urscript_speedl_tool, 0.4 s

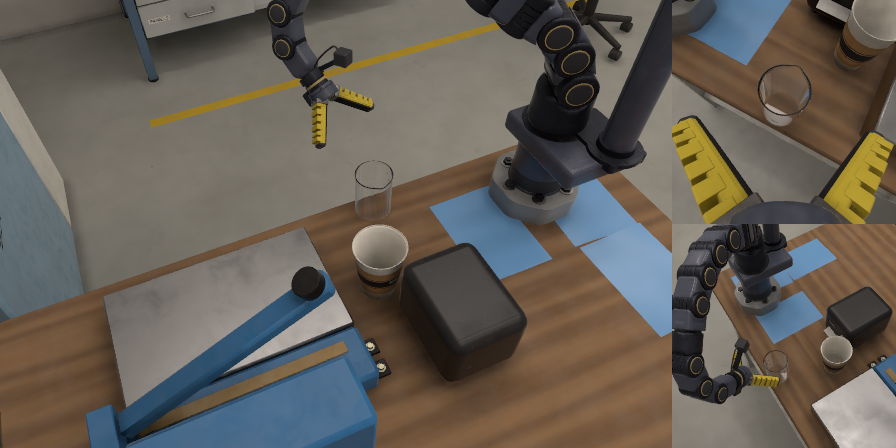R 4 681 781, 56 66 -50, -67 1 -74, 88. Camera 1597, -2 77 64, 100 2 0

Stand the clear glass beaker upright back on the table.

halt
